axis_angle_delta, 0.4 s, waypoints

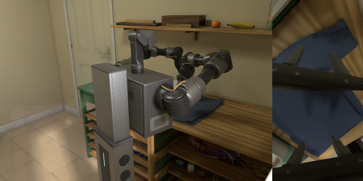R 444 81 112, -2 19 -98, -39 -91 -17, 70. L 644 213 107, 23 -17 -96, 72 -63 29, 70. Base. Camera -599 -950 704, 52 78 -34, 82 -57 -4

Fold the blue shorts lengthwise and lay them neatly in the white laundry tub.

right position: 5.9 -4.2 1.6; rotation: -0.12 0.14 -0.98 23.4
left position: -3.6 -1.3 1.7; rotation: -0.05 0.32 0.95 26.3
base: 0.0 0.0 0.0
